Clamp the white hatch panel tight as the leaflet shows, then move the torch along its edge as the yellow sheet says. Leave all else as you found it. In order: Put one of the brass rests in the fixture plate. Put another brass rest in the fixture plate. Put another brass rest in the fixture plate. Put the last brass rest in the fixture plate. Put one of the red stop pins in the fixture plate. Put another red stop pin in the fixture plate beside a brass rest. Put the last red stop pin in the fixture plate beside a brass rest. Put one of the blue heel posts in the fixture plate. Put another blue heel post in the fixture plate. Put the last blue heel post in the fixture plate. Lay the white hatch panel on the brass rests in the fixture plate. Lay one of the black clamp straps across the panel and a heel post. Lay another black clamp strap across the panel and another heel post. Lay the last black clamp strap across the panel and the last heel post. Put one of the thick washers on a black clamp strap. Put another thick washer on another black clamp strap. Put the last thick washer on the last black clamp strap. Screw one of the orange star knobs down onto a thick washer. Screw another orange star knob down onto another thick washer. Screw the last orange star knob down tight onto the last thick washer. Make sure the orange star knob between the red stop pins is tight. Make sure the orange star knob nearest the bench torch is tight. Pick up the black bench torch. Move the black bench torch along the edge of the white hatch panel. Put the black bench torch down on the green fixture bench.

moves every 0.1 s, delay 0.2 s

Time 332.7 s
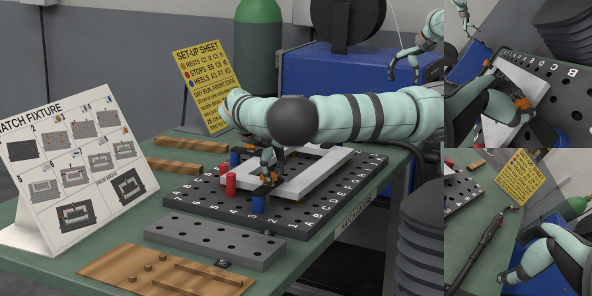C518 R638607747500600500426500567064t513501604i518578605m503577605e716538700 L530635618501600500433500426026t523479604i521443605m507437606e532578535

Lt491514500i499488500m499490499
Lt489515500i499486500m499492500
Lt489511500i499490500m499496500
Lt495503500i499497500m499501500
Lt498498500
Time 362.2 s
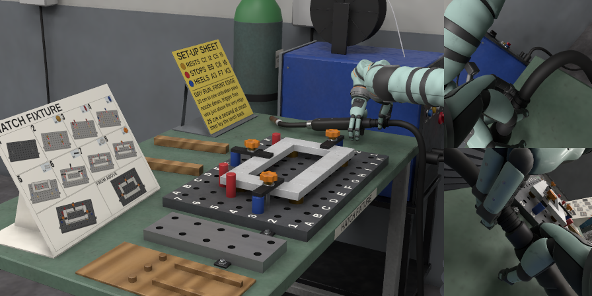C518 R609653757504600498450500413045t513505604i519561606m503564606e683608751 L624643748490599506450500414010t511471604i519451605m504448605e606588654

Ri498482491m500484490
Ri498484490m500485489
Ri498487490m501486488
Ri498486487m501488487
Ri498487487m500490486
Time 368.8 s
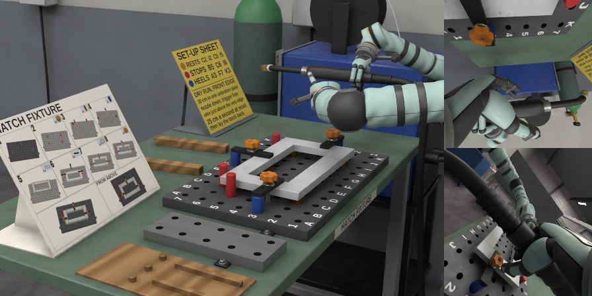C518 R596608716476592470451462421000t514515606i516527581m504527578e682605752 L567603716482460590447428457070t513502604i520419605m505420605e570590594

R494486473494502505500 L478498491511511520500
R496488480495501503500 L481498492510511519500
R498491487497501502500 L486497494508508515500
R500493493498501501500 L491497496505505510500
R502494497 L497496497
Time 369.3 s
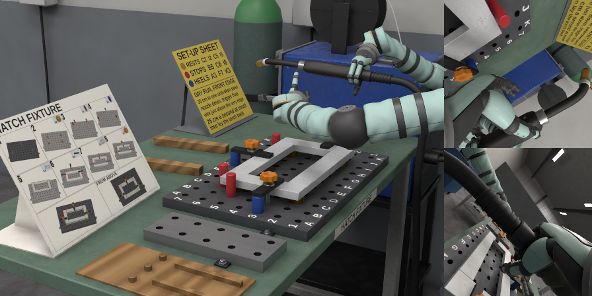C518 R591602700466585460455448427000t514515606i516527581m504527577e677610747 L556603712517444581464420452070t513502604i520419605m505420605e572599598

R503494499500500500500 L502497498501501501500
hold
R502495499
hold
hold
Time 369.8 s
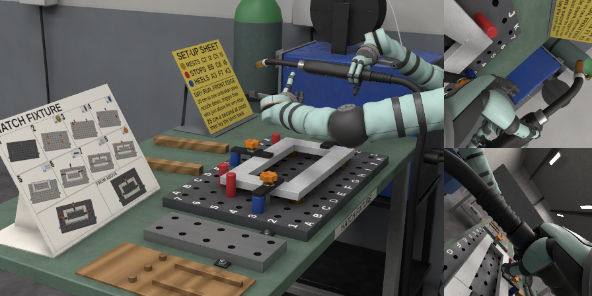C518 R590601698464583458456445429000t514515606i516527581m504527577e677611746 L553602710529442576471419449070t513502604i520419605m505420605e572599601

L503494504502498499500
L505490509504497497500
L509485516505496496500
L511479523506496495500
L511476525505497497500
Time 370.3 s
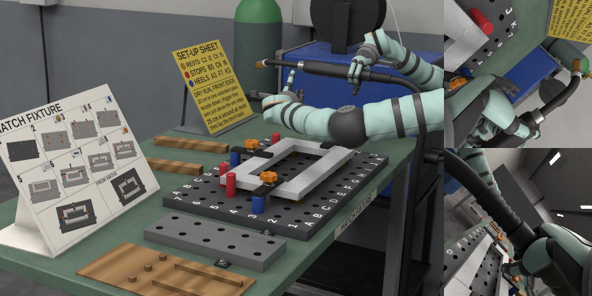C518 R590601698464583458456445429000t514515606i516527581m504527577e677611746 L553601713526439575470421446070t513502604i520419605m505420605e573600602

L510475525
L509475523
L509476521
L507481516
L505487509
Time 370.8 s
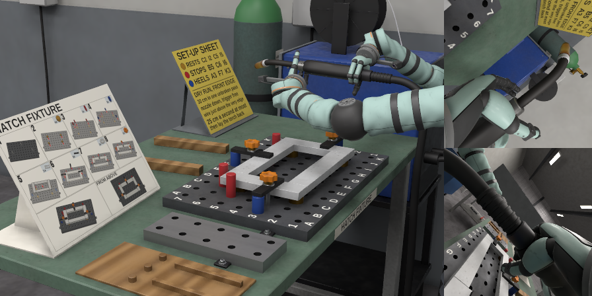C518 R590601698464583458456445429000t514515606i516527581m504527577e677611746 L558589726521433571469426440070t513502604i520419605m505420605e575598613

L503493503
L502496499
L502497498
hold
hold
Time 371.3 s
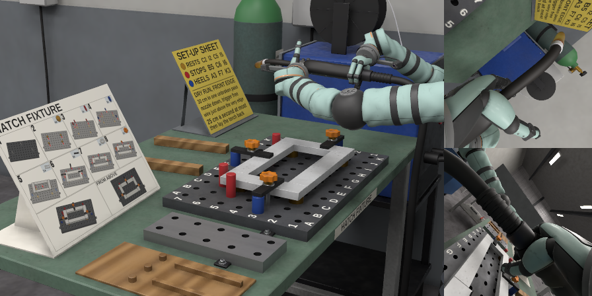C518 R590601698464583458456445429000t514515606i516527581m504527577e677611746 L559584732520433572469426440070t513502604i520419605m505420605e576595618

hold
L503497498
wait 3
Lt501492500i498513500m498513500
Li498518501m498515501
Li500517501m498517500
Li501520497m500519495
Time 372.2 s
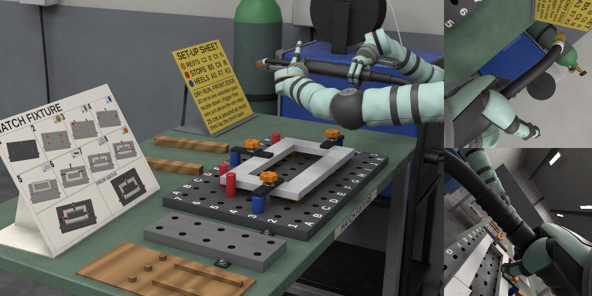C518 R590601698464583458456445429000t514515606i516527581m504527577e677611746 L560584732520433572469426440061t513499604i519425605m504425605e576594618

Li500520496m501519494
Li499519494m501518492
Li498518492m501516490
Li498517490m500515489
Li498515489m500514488
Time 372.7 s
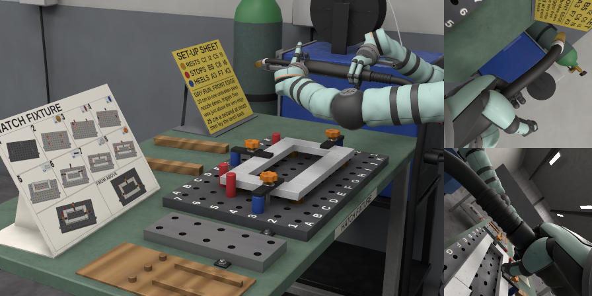C518 R590601698464583458456445429000t514515606i516527581m504527577e677611746 L560584732520433572469426440028t514494604i518455601m504453599e576595618

Li499510490m500512487
Li499506492m500511486
Li499503493m501509485
Lt502483501i500502494m500506488
Lt502479501i500502494m500502490
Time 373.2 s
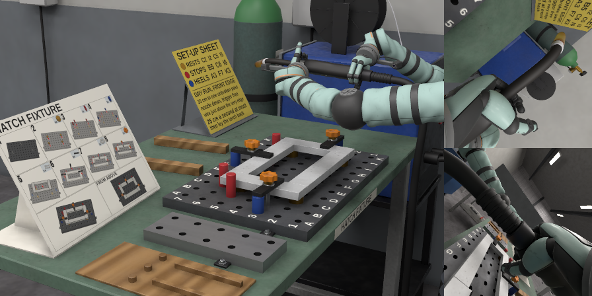C518 R590601698464583458456445429000t514515606i516527581m504527577e677611746 L560584732520433572469426440009t514494604i516473587m504473579e576595618

Lt503471497i500501494m500499493
Lt504468492i500501494m500498494
Lt503475493i500501494m500498494
Li500503492m500498494
Lt503482494i499504490m500498494
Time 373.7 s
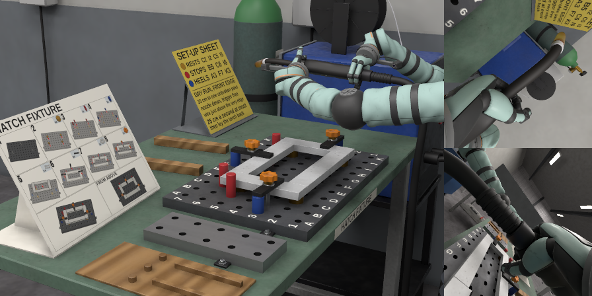C518 R590601698464583458456445429000t514515606i516527581m504527577e677611746 L560584732520433572469426440000t516471604i516471581m504475567e576595618

Li499505489m500498493
Lm501499492
Li499506489m501500491
Li499506489m502500490
Li499506489m502501488
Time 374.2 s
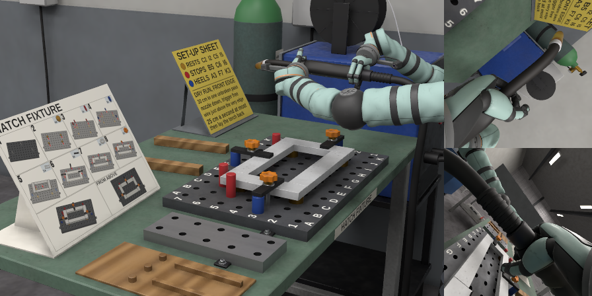C518 R590601698464583458456445429000t514515606i516527581m504527577e677611746 L559583732521433572469426440000t517466603i517468578m504472563e576594618

Li499505488m502501487
R502494499
R502492495499500499500 L502498494498500499500m501500488e497494497
R502488489497500498500 L502497489496499498500i500504489
R502484482494500496500 L501497483494499496500i500504489
R502481477492499495500 L500497478492499495500i500504489
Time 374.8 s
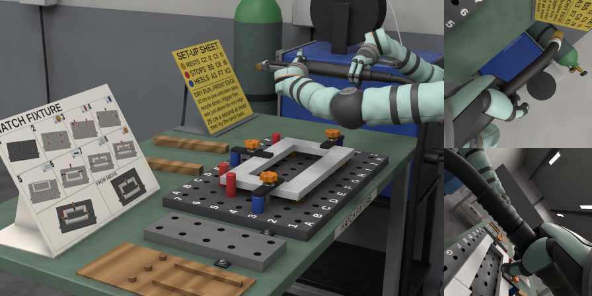C518 R590601697465583457456445429000t514515606i516527581m504527578e677611746 L560584732521434572469425441000t518464602i517468573m505473560e575593617

R501476470489499494500 L500497470488499494500i500502490
R501470463486499493500 L500496463486499493500i500501491
R501467460484499492500 L500495459484499492500i500500492
R500467459483499492500 L500496457483498492500i499501490
R500467460483499492500 L501496456483498492500i498501489
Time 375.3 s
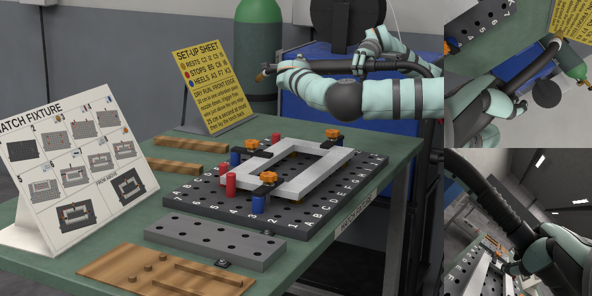C518 R591591683473577442452437439000t514515606i516527581m504527578e671610743 L558583719514447583463419454000t519458600i517468564m505474558e569584601

R500467462483499492500 L501496455483498492500i498501489
R499467463482499492500 L502496455483498492500i497500490
R498468464482499492500 L502495455483498491500i497500489
R498469465483499492500 L502494454483498491500
R498469466483499492500 L503494454482498492500e514473473
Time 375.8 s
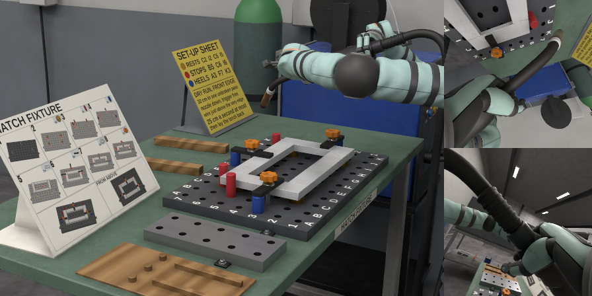C518 R590575660485558420443429459000t514515606i516527581m504527578e661608735 L557584695506474596452415480000t518456599i517467560m505475556e571566579

R497470467482500492500 L504494453482498493500e515475475
R497470468482500492500 L505493453483498493500
R497472468483499492500e484494480 L505493452483498492500t504496498
R496473469484499492500e485487484 L505492453482498492500
R495476472484499493500e487486485 L505492456483498493500
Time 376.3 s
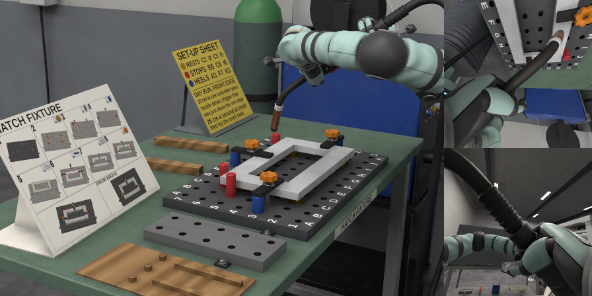C518 R589559640494531405433428481000t515516606i516525579m504525575e651605724 L556583669501505600439421505000t518456599i516468558m505475554e578553562

R496478477485499493500e489489485 L505492461484499494500
R497483484486498493500e491496485 L506495467484499494500
R497486489486498493500e494499487 L506497472484498494500
R498489487488499494500e494488494 L506498475486499495500
R500494484492499496500e494467504 L505499477490499497500
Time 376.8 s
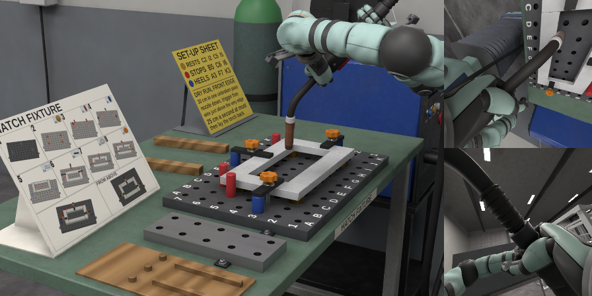C518 R586547625499503400424435499000t515517606i516524578m504524574e645599717 L557583645502533594429434524000t522456599i516468557m505476553e585550552

R502504482e496464507 L505504480
R501510484e497480499 L504509484497500500500
R503510489500500500500e498498495 L504508491
R503507495e499502498 L504505498
R504503499e500502499
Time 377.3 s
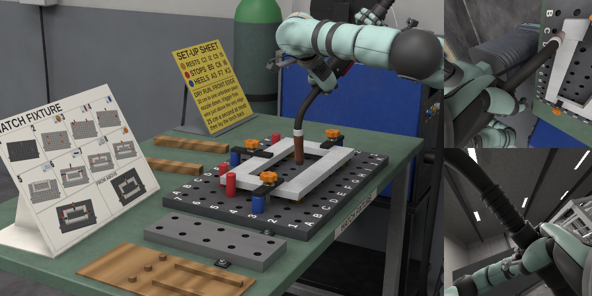C518 R584547618500490401420441506000t515517606i516524578m504524573e642587717 L558587632503545589424443531000t522456599i516468557m505476553e588551547

Re500501499 L504497502
hold
hold
L504495500
hold
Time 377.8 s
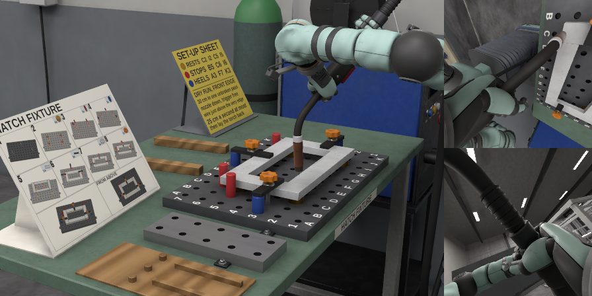C518 R584550617499489401420441507000t515517606i516524578m504524573e642587717 L558590632504545589424443532000t522456599i516468557m505476553e588551547

hold
hold
hold
hold
hold
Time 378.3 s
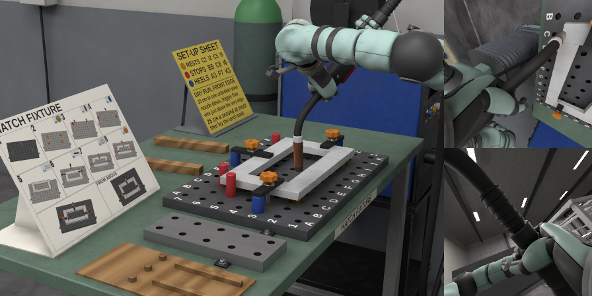C518 R584550617500489401420441507000t515517606i516524578m504524573e642587717 L558590631504545589424443532000t522456599i516468557m505476553e589551547

hold
R504501499e500501500 L505499501
R505505498e500500501 L506503500
R506509498e501499502 L507507500
R507512497e501503501 L507510500
R506512498e501508500 L507509500
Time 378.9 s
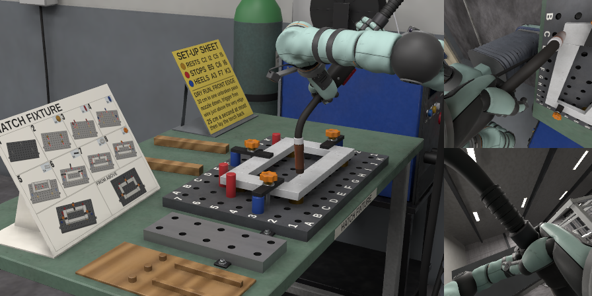C518 R585551617499489401420441507000t515517606i516524578m504524573e642586718 L559591631504545589424443532000t522456599i516468557m505476553e589552546

R505509501e502508501 L506507502
R507504507e504505506 L508502509
R511500514e507502513 L512498515
R516498522e511501521 L517496523
R519497527e515501525 L520495529
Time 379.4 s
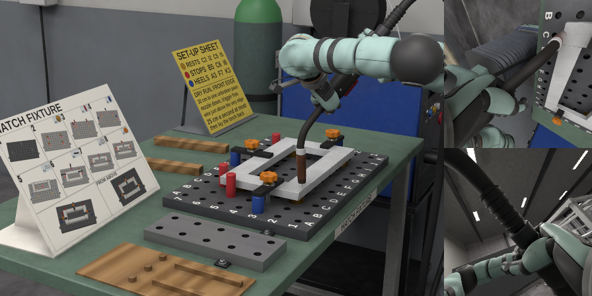C518 R587557618499489401420441507000t515517606i516524578m504524573e644589720 L560597632504545589424443532000t522456599i516468557m505476553e588552546

R521497529e518502527 L522495531
R522497530e521503527 L523495532
R522498530e523504526 L523496532
R522498529e524503525 L523496531
R521498529e525501525 L523496531
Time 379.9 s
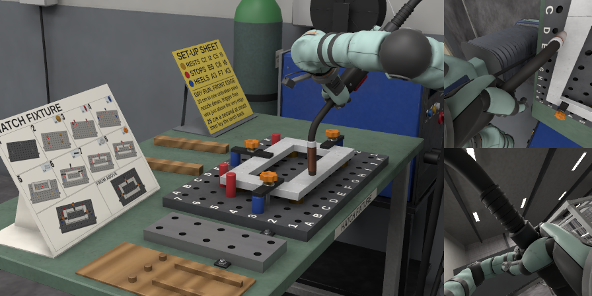C518 R596558633499489401420441507000t515517606i516524578m504524573e653590734 L569597647504546589424443532000t522456599i516468557m505476553e584551553

R521497529 L523496532
R521498530 L523496533
R522497530 L524496532
R522497529 L524496532
R521498529 L523496532
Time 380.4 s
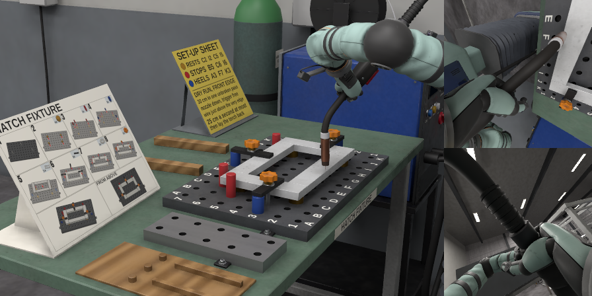C518 R606558650499489401420441507000t515517606i516524578m504524573e668591748 L580598665504546589424443532000t522456599i516468557m505476553e579548565

R520498529 L523496532e496492533
R520498529 L523496531e498491534
R520498530 L523496531e499493535
R520498530 L523496532e501492535
R520498530 L523496531e502495537
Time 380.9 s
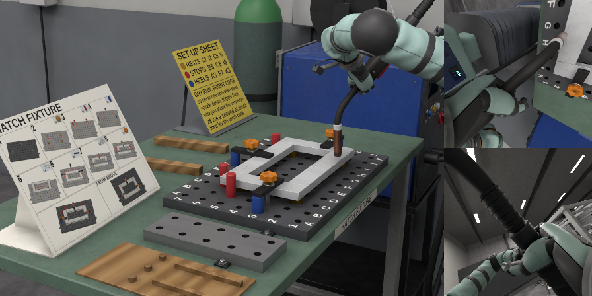C518 R617558668499489401420441507000t515517606i516524578m504524573e688582758 L590597682504546589424443532000t522456599i516468557m505476553e576546581

R519498528 L522496530e503497536
R516498524 L519497526e504497531
R512497519 L516496521
R509497514 L513496515
R506498509 L510496510
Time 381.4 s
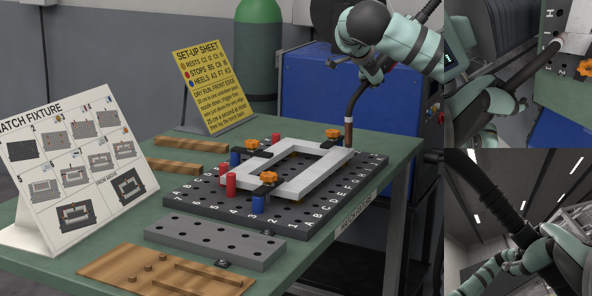C518 R627558684499489401420441507000t514517606i516524578m504524573e707573762 L600598699504546589424443532000t522456599i516468557m505476553e577544598

R503498503
hold
hold
hold
L503497500
